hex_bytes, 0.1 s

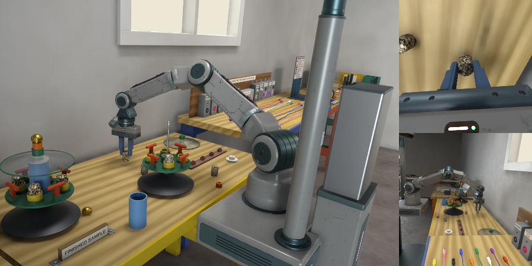R -271 513 1324, 0 100 0, -94 0 33, 27. Base. Camera 570, 2 29 96, 100 -7 0

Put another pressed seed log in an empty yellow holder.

7F8717720800800800C87800800800
